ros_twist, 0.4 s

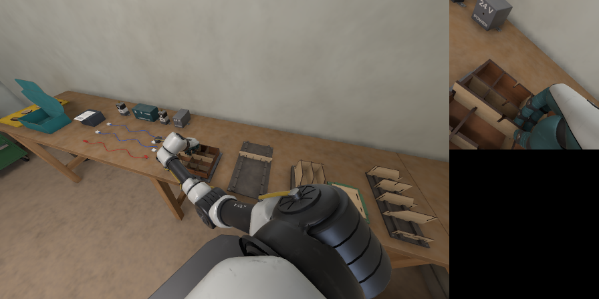R 597 -286 86, 3 -4 -100, 55 -83 5, 0, tips 15 40 124, 24 54 125, 5 53 125, -10 43 56, -22 42 51. Base. Head -42 46. Camera 52 -56 704, 52 -46 -72, -66 -75 0

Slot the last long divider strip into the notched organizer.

twist: {linear: {x: 0.003, y: 0.001, z: -0.020}, angular: {x: 0.00, y: 0.00, z: 0.00}}
gripper: {position: 0.000}
thumb: {thumb_x: 0.000, thumb_y: 0.000, thumb_z: 0.000}
index: {index_x: 0.000, index_y: 0.000, index_z: 0.000}
middle: {middle_x: 0.000, middle_y: 0.000, middle_z: 0.000}
ring: {ring_x: 0.000, ring_y: 0.000, ring_z: 0.000}
little: {little_x: 0.000, little_y: 0.000, little_z: 0.000}
cmd_vel: {linear: {x: 0.000, y: 0.000}, angular: {z: 0.000}}
head: {pan: 0.00, tilt: 0.00}
